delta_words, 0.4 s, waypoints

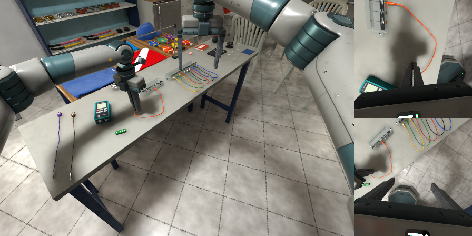R 83 306 597, 0 100 0, 100 0 3, 128. L -183 502 561, 6 100 -3, 87 -7 -50, 4. Camera 537, 0 71 70, 100 0 0

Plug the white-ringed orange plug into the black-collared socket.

R right 0 L right 35 up 12 away 36 tipnear 2 ccw 29 tipright 9 close 4
